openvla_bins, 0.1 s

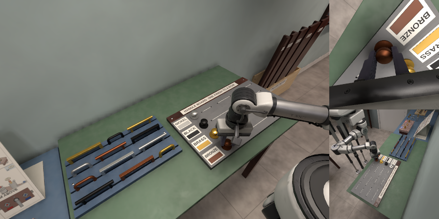R 252 132 634, 7 70 71, -100 1 9, 31. Base. Camera 613, -8 -70 -71

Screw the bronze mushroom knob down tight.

128 128 128 131 158 158 55 128 128 128
